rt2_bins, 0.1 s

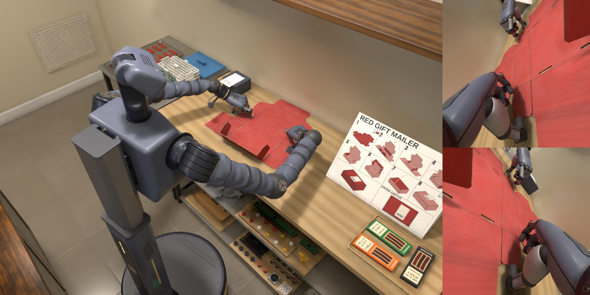R 676 -231 805, 31 12 -94, 37 90 23, 31, tips 14 14 107, 16 77 107, 7 43 74, -10 41 66, -21 40 59. L 702 81 805, 29 -16 -94, -21 95 -23, 31, tips 14 -15 107, 16 -78 107, 6 -43 74, -10 -40 66, -22 -39 59. Base. Camera -437 -774 1975, 53 48 -70, 63 -77 -5

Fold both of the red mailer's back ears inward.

0 129 128 130 128 128 128 181 128 128 128 128 128 128 128 128 128 128 128 128 128 128 128 128 128 130 128 128 128 180 129 127 128 128 128 128 128 128 128 128 128 128 128 128 128 128 128 128
